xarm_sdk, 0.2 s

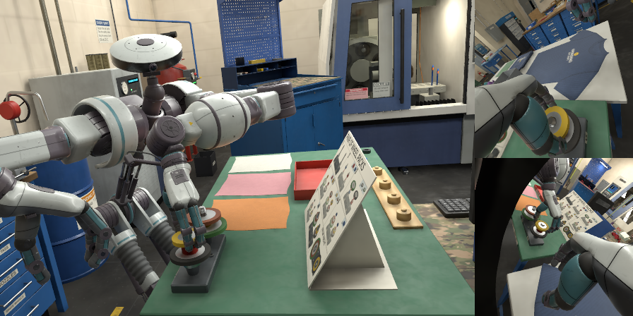R 583 -656 226, 0 -1 -100, 32 95 -1, 58, tips 21 18 154, 30 97 155, 6 97 155. L 571 -362 129, -1 1 -100, -88 47 1, 66, tips 21 -10 153, 29 -96 155, 6 -97 154. Base. Camera 1184 -946 546, -57 77 -28, 82 57 -11
right.set_servo_cartesian([583.1, -655.7, 225.7, -179.6, 0.1, 161.6])
right.set_gripper_position(417)
right.move_thumb(21.5, 18.3, 153.6)
right.move_index(30.3, 97.3, 154.9)
right.move_middle(5.7, 97.1, 154.8)
left.set_servo_cartesian([571.2, -362.1, 128.9, 179.5, 0.1, -118.2])
left.set_gripper_position(471)
left.move_thumb(21.3, -10.3, 153.1)
left.move_index(29.3, -96.2, 154.7)
left.move_middle(6.1, -97.0, 154.1)
base.move(0.0, 0.0, 0.0)

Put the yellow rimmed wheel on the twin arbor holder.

right.set_servo_cartesian([582.9, -655.9, 225.7, -179.6, 0.1, 161.6])
right.set_gripper_position(420)
right.move_thumb(21.5, 18.1, 153.7)
right.move_index(30.2, 97.5, 154.9)
left.set_servo_cartesian([570.0, -362.9, 122.9, 179.5, 0.1, -118.2])
left.set_gripper_position(367)
left.move_thumb(22.2, -25.5, 152.3)
left.move_index(28.9, -86.1, 153.5)
left.move_middle(5.9, -90.6, 153.2)
base.move(-0.1, 0.0, 0.0)
